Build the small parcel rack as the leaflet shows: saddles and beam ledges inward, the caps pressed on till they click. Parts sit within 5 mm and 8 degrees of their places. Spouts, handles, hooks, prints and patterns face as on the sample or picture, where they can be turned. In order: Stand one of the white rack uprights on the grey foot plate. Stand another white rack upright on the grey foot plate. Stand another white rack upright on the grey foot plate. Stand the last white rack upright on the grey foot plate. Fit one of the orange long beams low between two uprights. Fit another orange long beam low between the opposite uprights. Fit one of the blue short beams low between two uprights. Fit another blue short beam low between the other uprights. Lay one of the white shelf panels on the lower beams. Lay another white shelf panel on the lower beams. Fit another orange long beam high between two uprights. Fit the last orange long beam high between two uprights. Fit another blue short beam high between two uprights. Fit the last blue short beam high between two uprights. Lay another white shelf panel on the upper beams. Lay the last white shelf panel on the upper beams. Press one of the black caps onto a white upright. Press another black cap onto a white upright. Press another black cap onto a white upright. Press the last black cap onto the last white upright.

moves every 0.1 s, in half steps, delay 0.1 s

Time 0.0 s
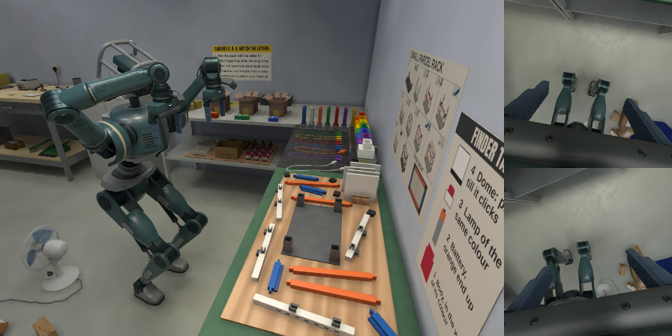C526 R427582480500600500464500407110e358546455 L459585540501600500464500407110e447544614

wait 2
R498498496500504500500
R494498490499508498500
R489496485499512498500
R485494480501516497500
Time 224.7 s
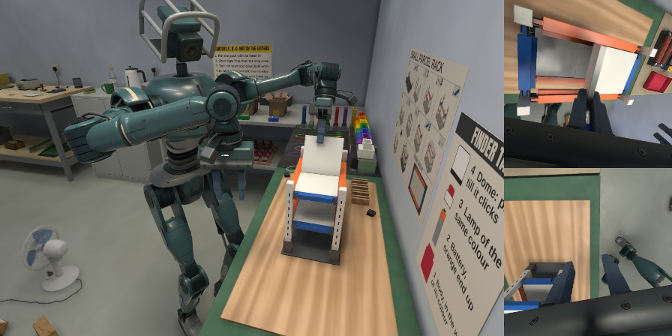C526 R485585386500600500400500509041e413549391 L551580456487590459474457414006e557543554

L498500496
L499498498
hold
hold
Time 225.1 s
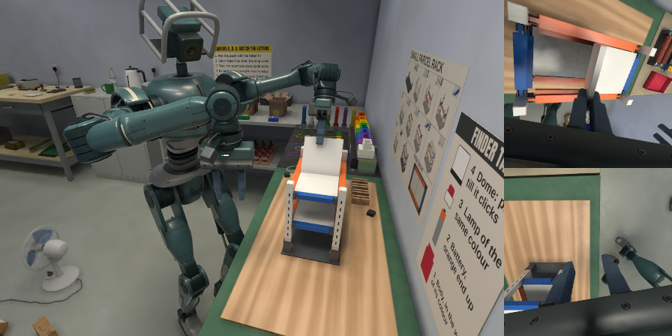C526 R485585386500600500400500509041e413549391 L551581455487590459474457414006e558542553

hold
hold
L500500500499500498510
hold
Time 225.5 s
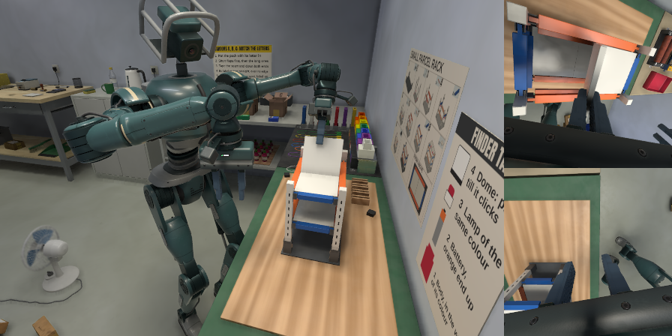C526 R485585386500600500400500509041e413549391 L551580455487590459474457414007e558542552

L500500500500500500500
hold
L501502502500500500529
L503502507
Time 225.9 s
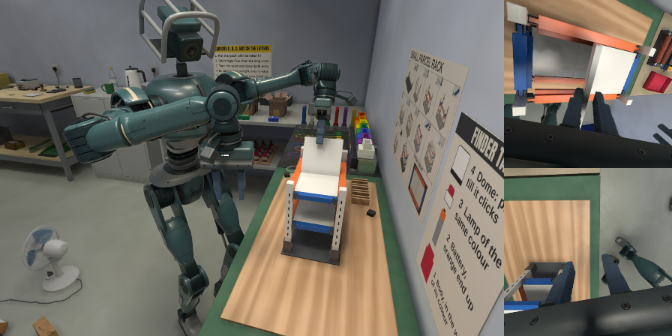C526 R485585386500600500400500509041e413549391 L551580455488590459474457414016e558542552

L505506517
L507510527
L509516531
L510524530
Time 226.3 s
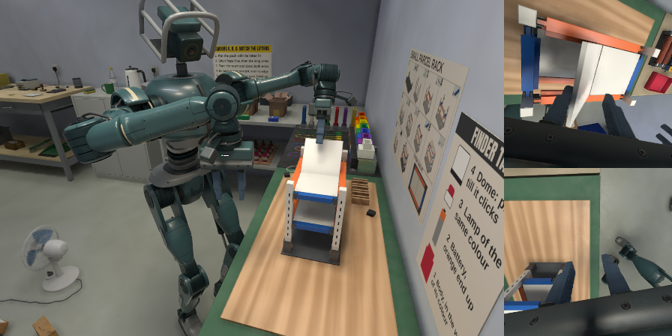C526 R485585386500600500400500509041e413549391 L552582459488590459474457414046e557544558

L509532527
L507536521
L504538516e498508516
L503534512
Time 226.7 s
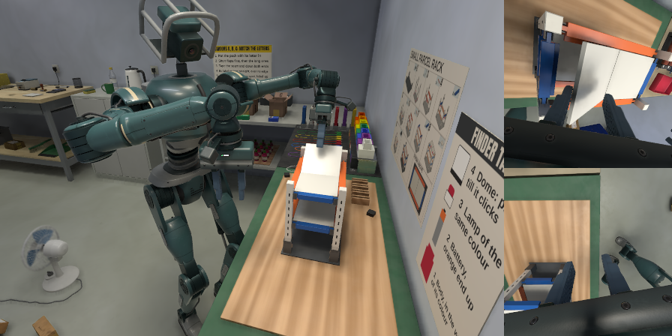C526 R485585386500600500400500509041e413549391 L554588464488590459474457414046e557547562

L501528508
L502524506
L502520506
L501514508
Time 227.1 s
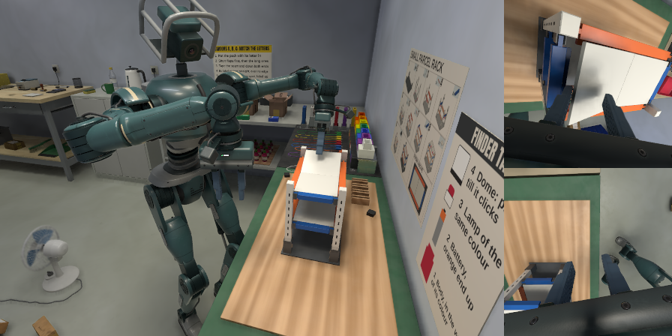C526 R485585386500600500400500509041e413549391 L554595466488590459474457414046e557549565

L501506508
L504496509
L505486511
L503474512
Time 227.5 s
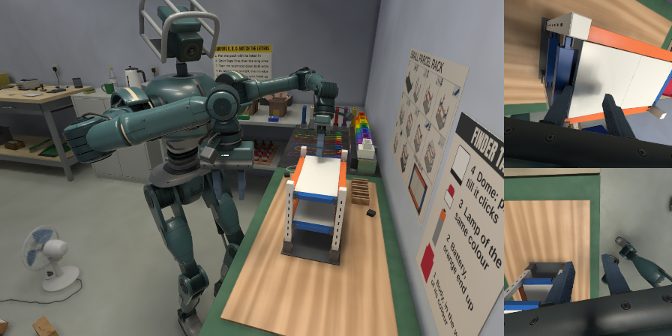C526 R485585386500600500400500509041e413549391 L555597468488590459474457414045e557550566

L502472510
L503478507
L502486506
hold
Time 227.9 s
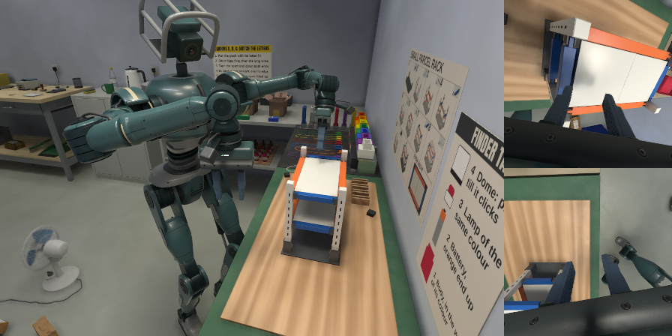C526 R485585386500600500400500509041e413549391 L556591471488590459474457414045e556549568

hold
hold
L500506511503498501494
L499512529506496500500
L500522556510492498500
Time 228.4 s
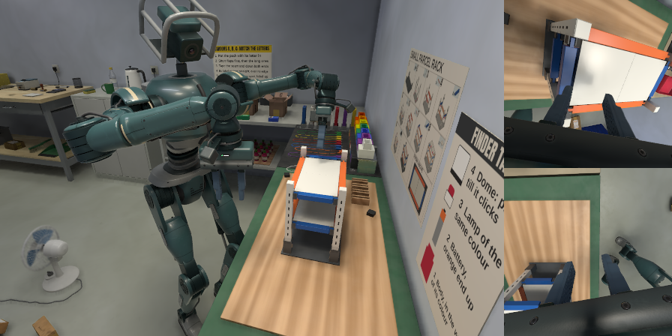C526 R485585386500600500400500509041e413549391 L556591472488591459474458413045e556549569

L497532577514490498500
L493542587516488498500
L485548589519488499500
L480556586521488498500
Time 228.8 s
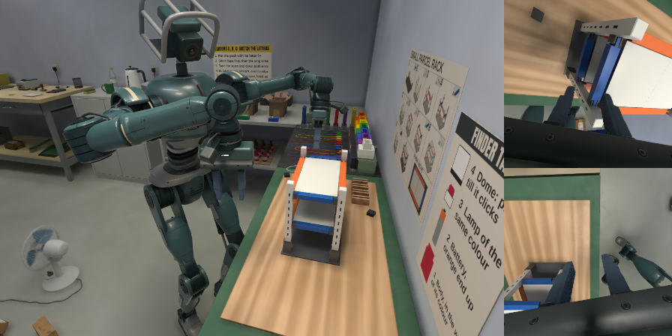C526 R485585386500600500400500509041e413549391 L555598487492594467480467408039e552552580

L475560582521488498500
L473560581519486499500
L474562582519486499500
L475562580516490498500
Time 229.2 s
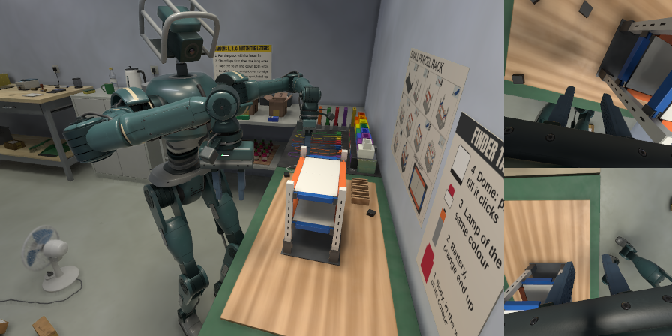C526 R485585386500600500400500509041e413549391 L550611505496598481489481402039e546557591

L473564576512492497500
L473566576510492498500
L474564574511494500500e449516545
L474566574509494501500
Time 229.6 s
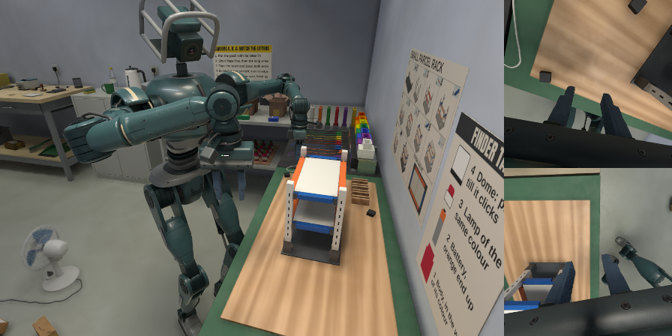C526 R485585386500600500400500509041e413549391 L544627525499600492497492400039e534562605

L475564571508494499500
L476560566508496499500
L480554556506496500500
L488544538
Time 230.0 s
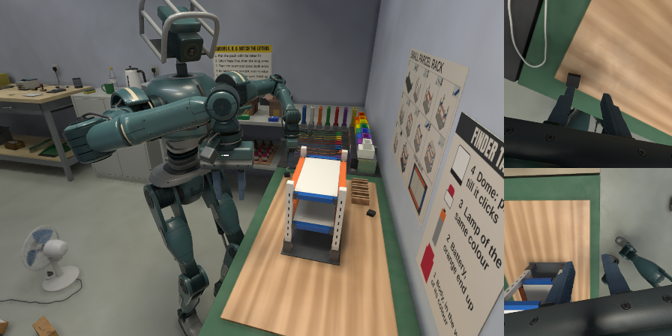C526 R485585386500600500400500509041e413549391 L539639538500600497500497400039e526562611

L495532519502498499500
L497520508
L498510501
L500504500
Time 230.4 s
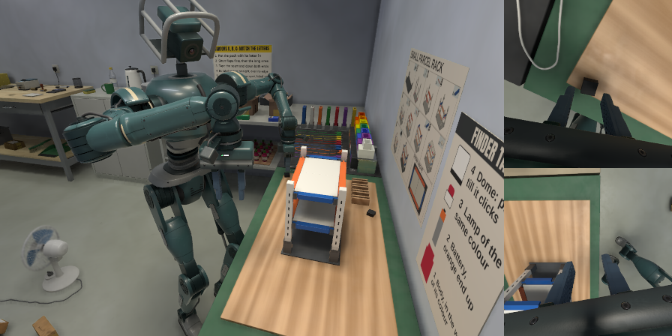C526 R485585386500600500400500509041e413549391 L537647544500600499502499400039e525561612

hold
hold
L501504497
L501512497502502499500
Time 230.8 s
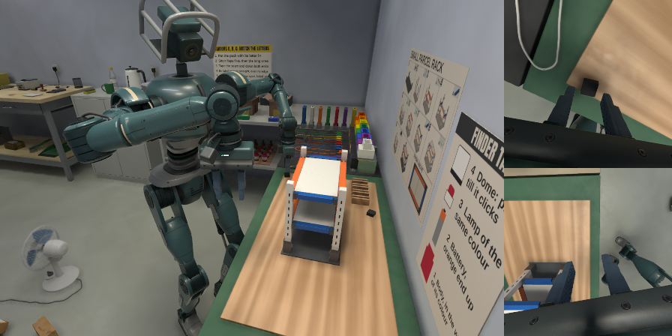C526 R485585386500600500400500509041e413549391 L538648544500600499502499400039e525561612

L501524497
L501530497500502500500
L502528499500502500500
L500524500e519496488
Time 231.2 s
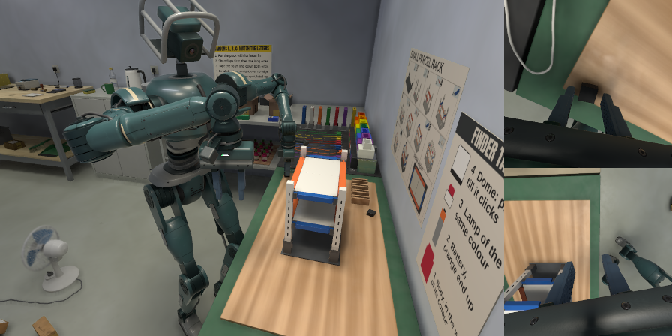C526 R485585386500600500400500509041e413549391 L538653543500600500501500400039e529561610

L500516500e517494489
L500508500e508494494
hold
hold
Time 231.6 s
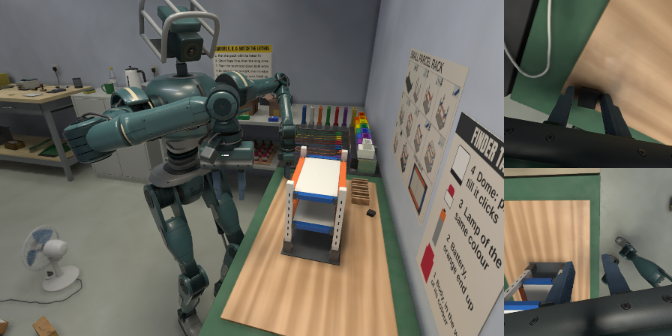C526 R485585386500600500400500509041e413549391 L538656543500600500500500400039e532561607

L500500500500500500461
hold
hold
hold
hold
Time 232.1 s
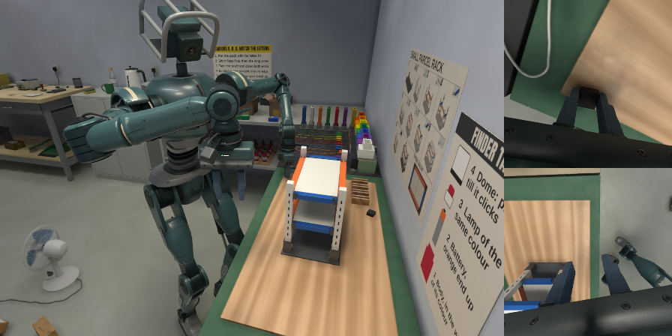C526 R485585386500600500400500509041e413549391 L538656543500600500500500400025e532560607

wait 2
L500498500
L500494500
L500488500
L500480500
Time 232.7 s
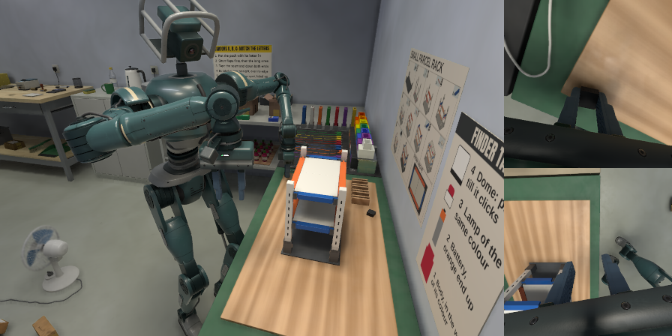C526 R485585386500600500400500509041e413549391 L538655543500600500500500400024e531560607

L500474500
L500474500
L498480501
L500486500
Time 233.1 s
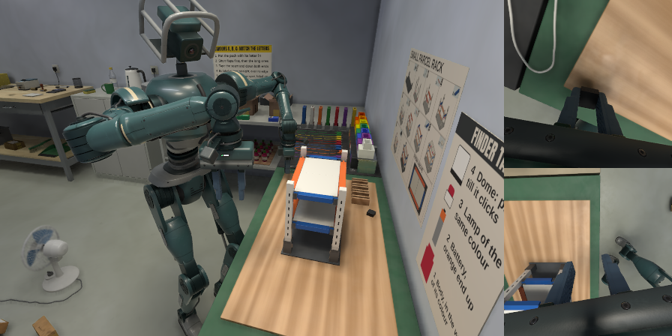C526 R485585386500600500400500509041e413549391 L538649543500600500500500400024e528560610

hold
hold
hold
L501490491500502500500
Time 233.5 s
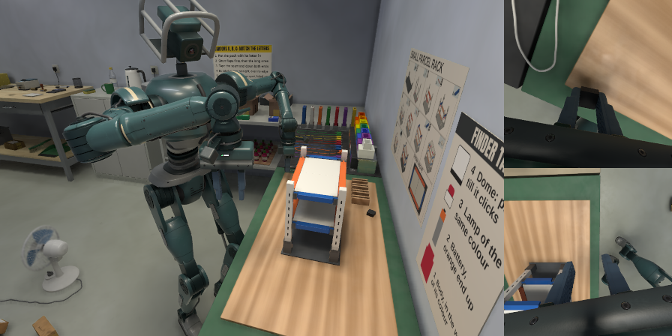C526 R485585386500600500400500509041e413549391 L538648543500600500500500400024e527559610

L502476480
L506456463500504500500
L510436450500506500500
L509426442500508500500
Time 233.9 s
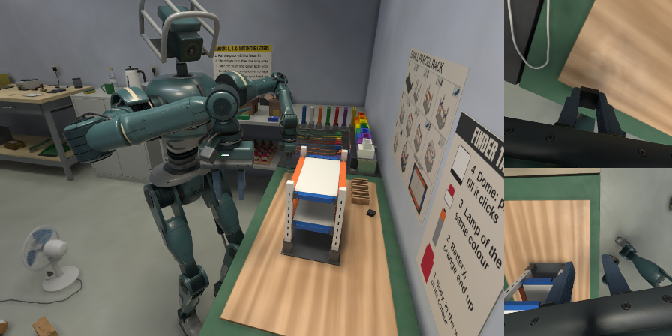C526 R485585386500600500400500509041e413549391 L539641537501600500498500400024e530560609

L509422438500508500500
L510422435500508500500
L510422435500508500500
L510422435500510500500
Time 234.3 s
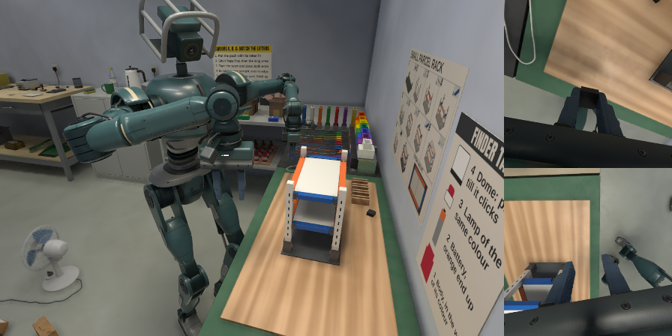C526 R485585386500600500400500509041e413549391 L540623524501600500492500400024e539560601

L507424434500508500500
L504424431498508501500
L501426430500508500500e541470427
L501426430500508500500e536464424
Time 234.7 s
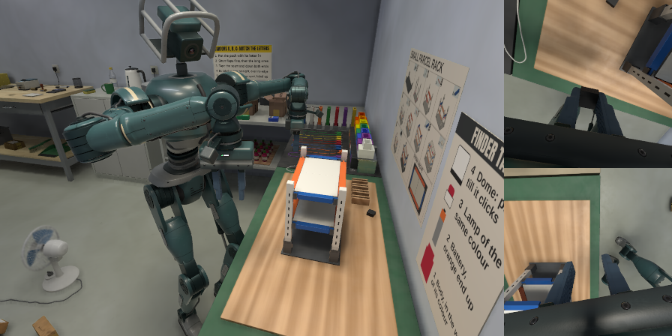C526 R485585386500600500400500509041e413549391 L541604507500600499485499401024e551555582

L503428429500508500500e529460423
L504434427500508500500
L505444424500510500500
L511464426498512501500
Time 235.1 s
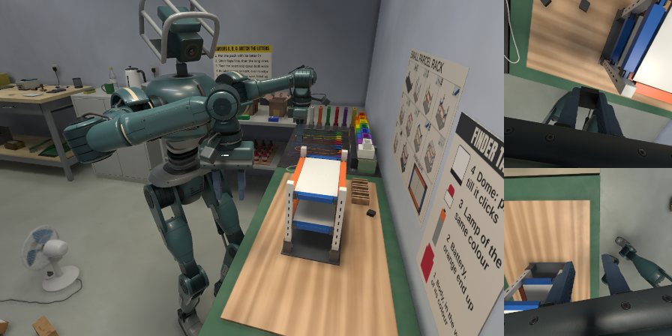C526 R485585386500600500400500509041e413549391 L542590491500600500478500402024e557547564

L512486434498512501500
L509504455500508500500
L506514478499504498500
L503514492
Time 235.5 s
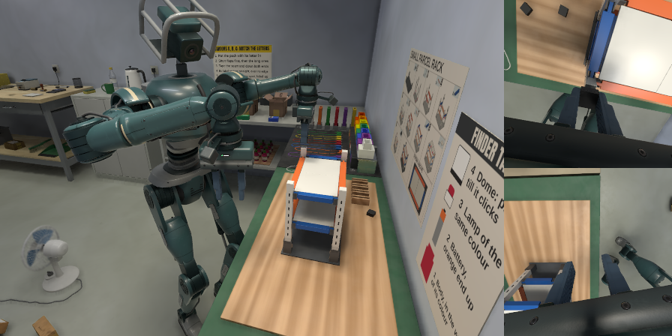C526 R485585385500600500400500509041e413549391 L544589481500600500472500404024e558546554

L502510499
hold
L498502501
hold
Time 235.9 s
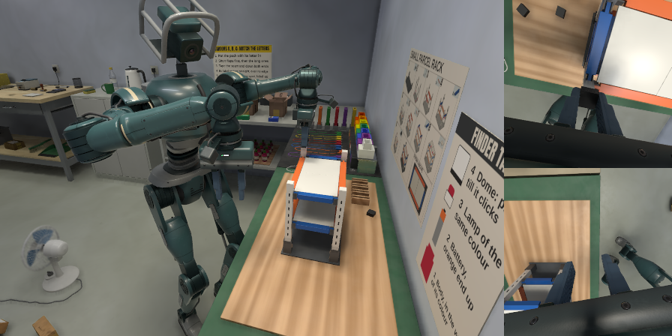C526 R485585386500600500400500509041e413549391 L544590480501600499472499404024e558546555

L500500500
hold
L500502500
L498506501
L498510501
L498512501
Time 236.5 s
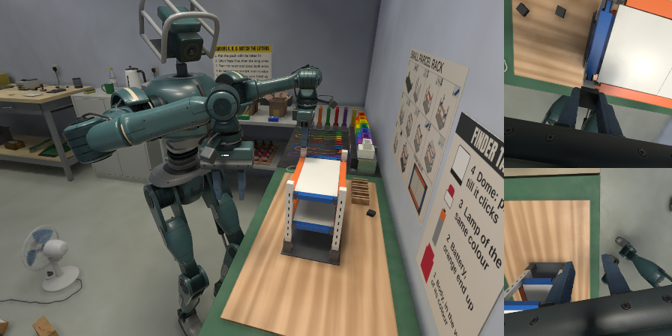C526 R485585386500600500400500509041e413549391 L544591480501600499472499404024e558546554

L500512500
L500510500
L500510500
L500510500
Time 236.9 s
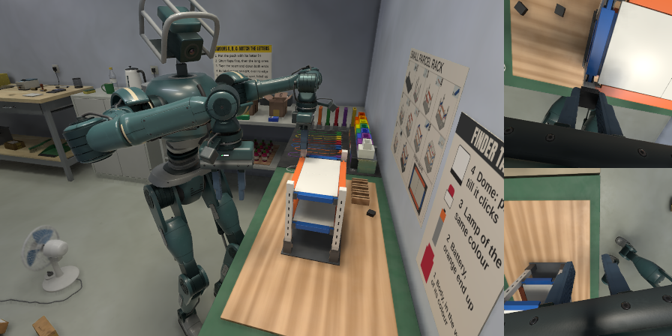C526 R485585386500600500400500509041e413549391 L544593481501600499472499404024e558547555

L500506500
L500504500
hold
hold
L500504500
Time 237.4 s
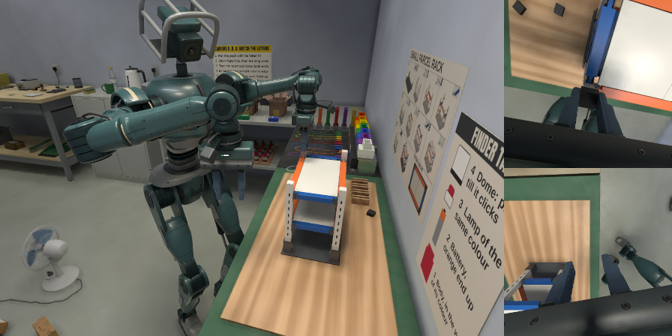C526 R485585386500600500400500509041e413549391 L543595480501600499472499404024e558548555

L500508500
L500514500
L500522500
L501530502
L501536502
L503538501
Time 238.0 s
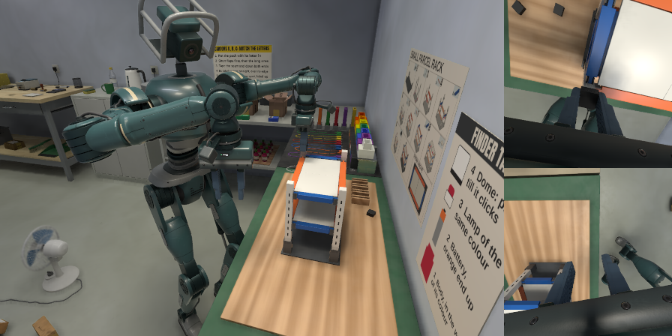C526 R485585386501600500400501509041e413549391 L543595480501600499472499404024e558548555

L503542501
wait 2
L503536501
L503530501
L503520501
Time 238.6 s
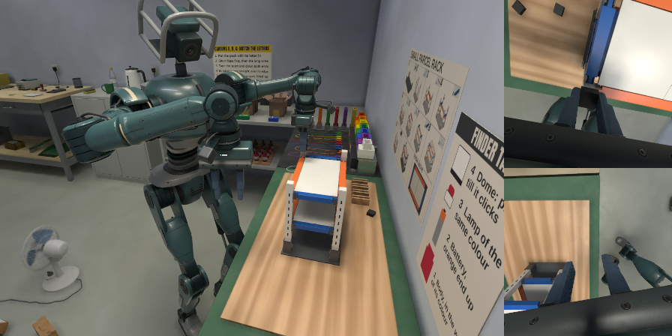C526 R485585386501600500400501509041e413549391 L543595480501600499472499404024e558549555

L503508501
L503502501
L502498499
L500496500
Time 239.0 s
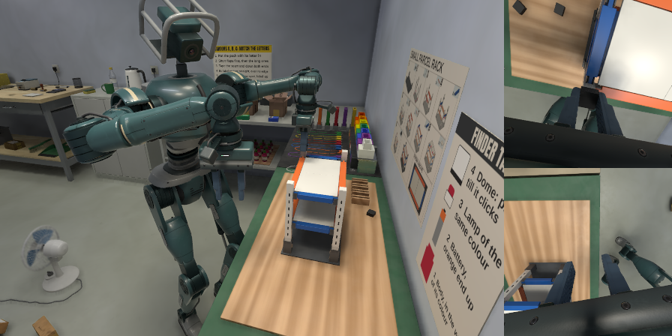C526 R485585386500600500400500509041e413549391 L544595481500600499472500404024e558549555

hold
hold
L500496500500500500515
hold
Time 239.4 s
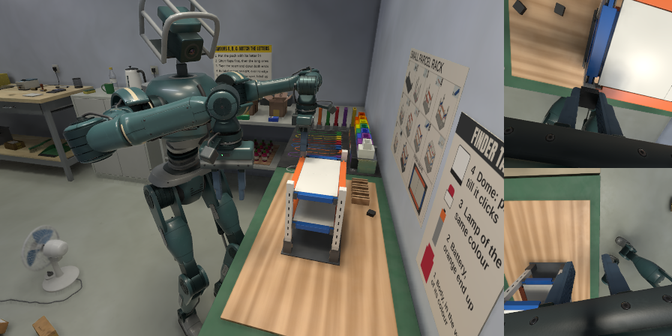C526 R485585386500600500400500509041e413549391 L544595481500600499472499404027e558549555

hold
hold
hold
hold
L500494500e498488501
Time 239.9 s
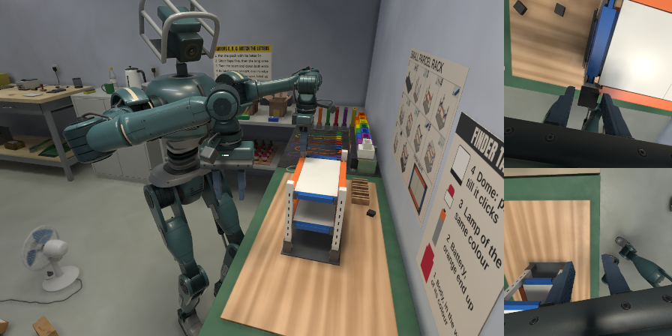C526 R485585386500600500400500509041e413549391 L544595481500600499472499404039e558548555

L502484499e498486501
L510470504
L522464512500502500500
L542478524500504500500
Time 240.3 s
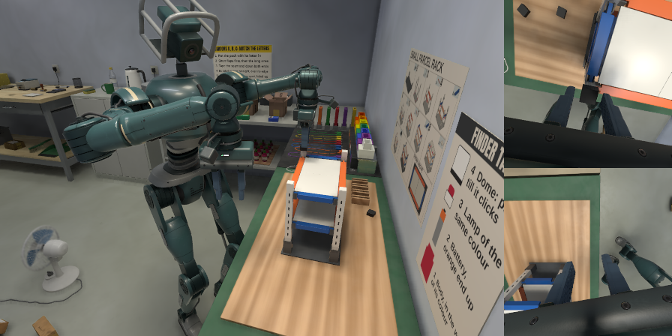C526 R485585386500600500400500509041e413549391 L545590481500600499471499404039e558546555

L560500529500508500500
L571528529500514500500
L574552526500516500500
L568566524500516500500
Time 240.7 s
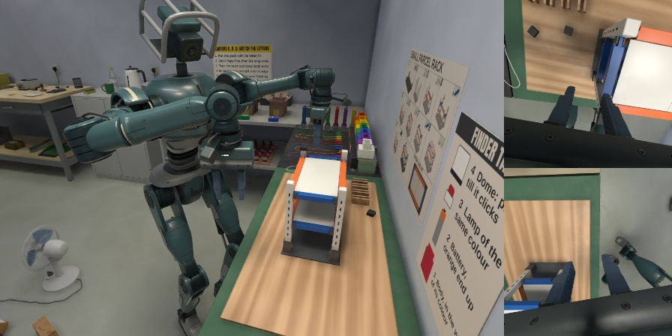C526 R485585386500600500400500509041e413549391 L561594488500600499462499407039e557550563

L559572523500514500500
L550582521500508500500
L541590520500504500500e498522512
L536592520
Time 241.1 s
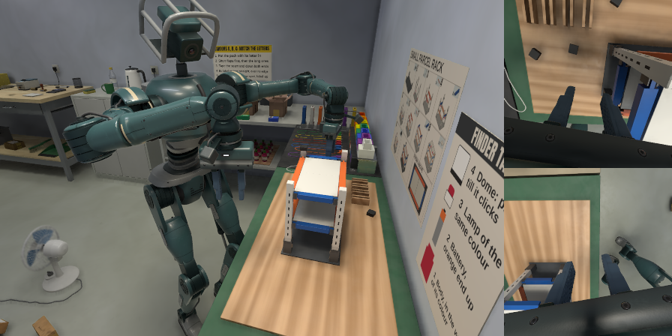C526 R485585386500600500400500509041e413549391 L571609492500600499456499410039e557555566

L534590518499502498500
L534594518
L534594518500502500500
L530584516
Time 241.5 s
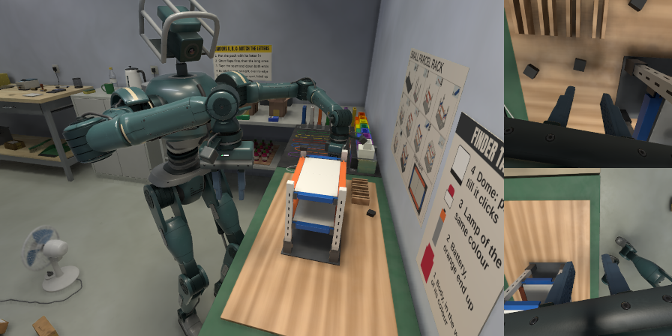C526 R485585386500600500400500509041e413549391 L580632496500600499454499411039e557562567

L525574513
L517558510
L509538505499502498500
L504522500
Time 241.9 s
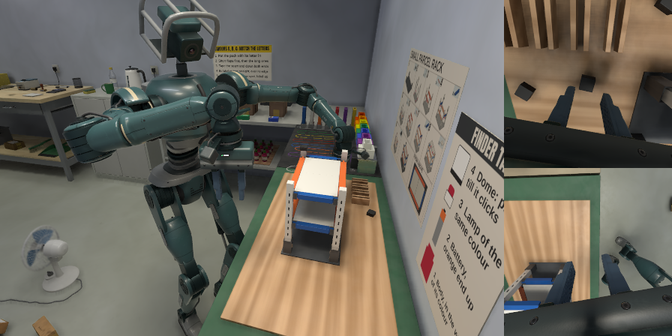C526 R485585386500600500400500509041e413549391 L584645499500600499454499411039e557566566

L500512500
hold
hold
hold
L500506500
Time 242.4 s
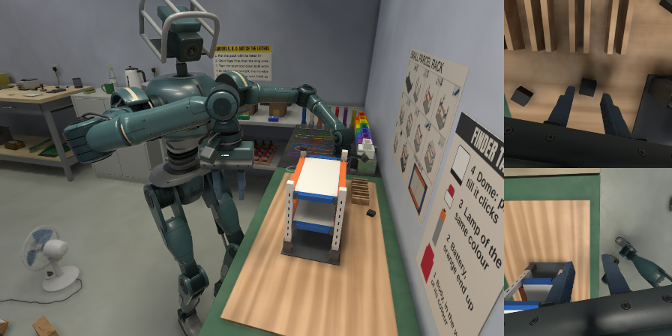C526 R485585386500600500400500509041e413549391 L584647499500600499453499412039e557567565

L500514500
L500524500
L501530502
L501530502
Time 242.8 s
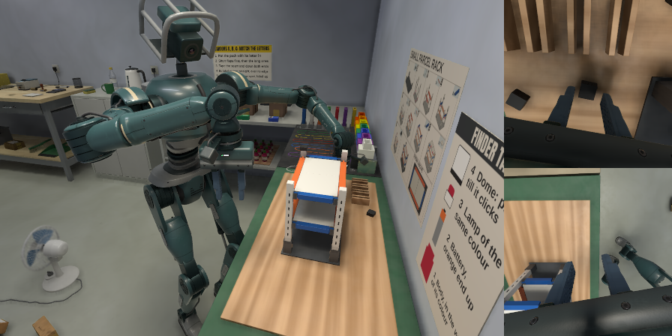C526 R485585386500600500400500509041e413549391 L584652499500600499453499412039e557569564

L500524500
L500516500
L502508499
hold
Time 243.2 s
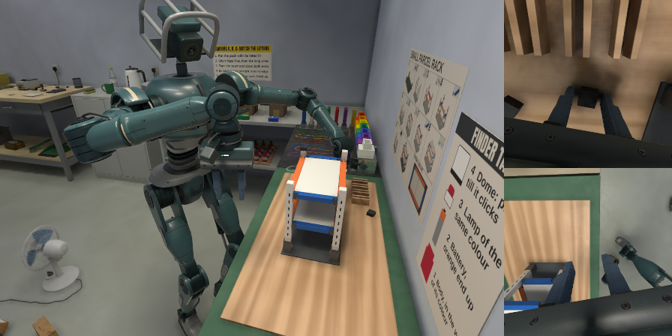C526 R485585386500600500400500509041e413549391 L584656499500600499453499412039e557570563

hold
L498500501500498500461
hold
hold
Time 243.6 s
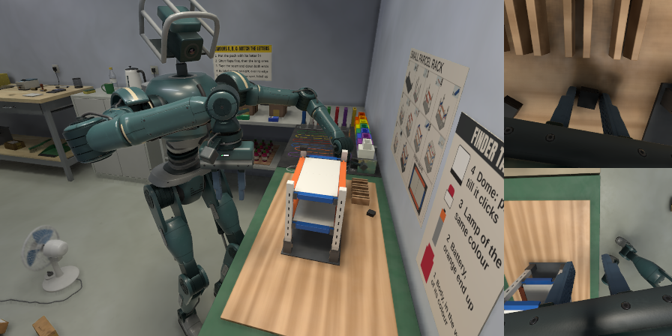C526 R485585386500600500400500509041e413549391 L584656499500600499454499411027e557570563

hold
hold
L500498500
L500494500
L500488500e502490499
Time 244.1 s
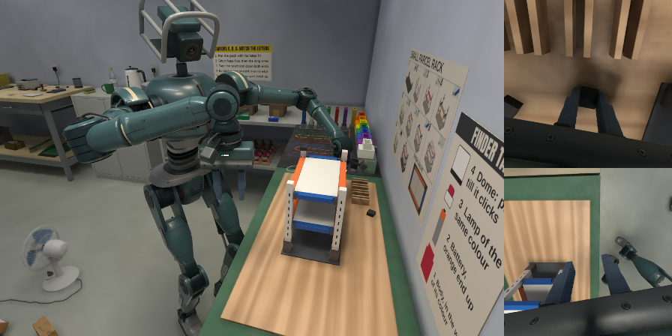C526 R485585386500600500400500509041e413549391 L584655499500600499454499411024e557570563

L500480500
L502474499
L500474500
L500478500
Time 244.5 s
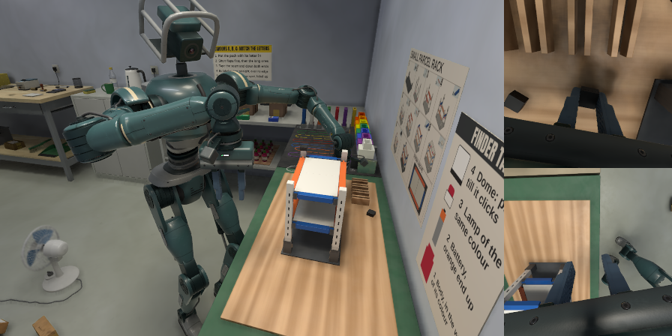C526 R485585386500600500400500509041e413549391 L584651499500600499454499411024e557568564

L500486500
L499492498
hold
L500500500
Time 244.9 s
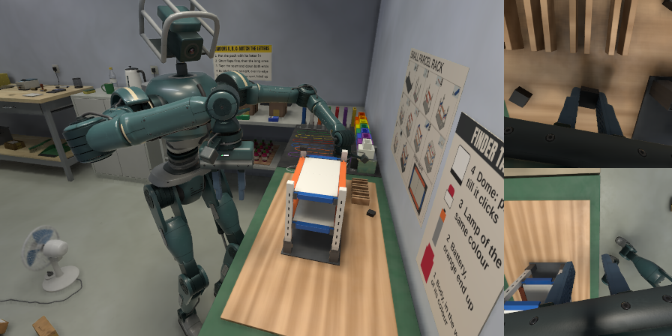C526 R485585386500600500400500509041e413549391 L584648499500600499454499411024e557567565

hold
L500498500
L501486497
L500466494
L499438487
L497414482500498500500
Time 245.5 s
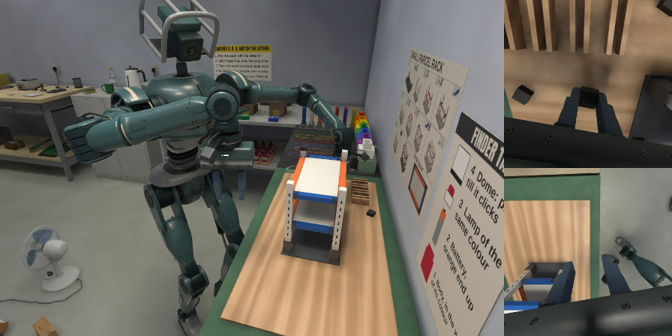C526 R485585386500600500400500509041e413549391 L584643498500600499454499411024e557565565

L498398479
L498396479500498500500
L499394477500496500500e502462484
L497394473502492499500
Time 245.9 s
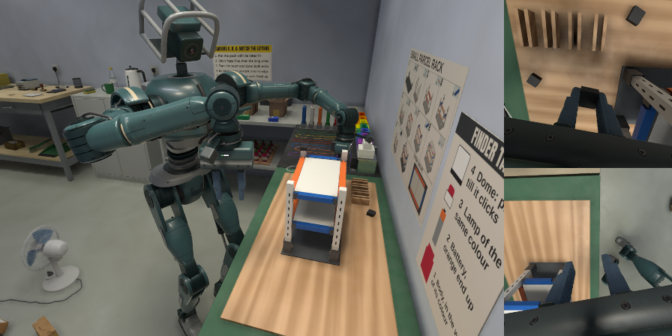C526 R485585386500600500400500509041e413549391 L584620493501600499456499410024e558557564

L495396467502488499500
L493402462501486502500
L489406453500484500500
L484420446500484500500
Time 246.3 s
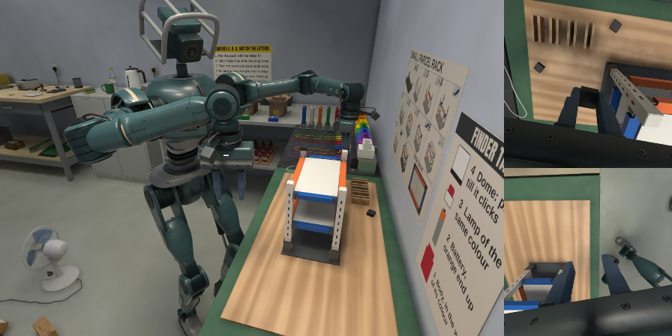C526 R485585386500600500400500509041e413549391 L582600487501600499463500407024e558552559

L480446437500490500500
L478472436500496500500
L482496451500498500500
L490512472
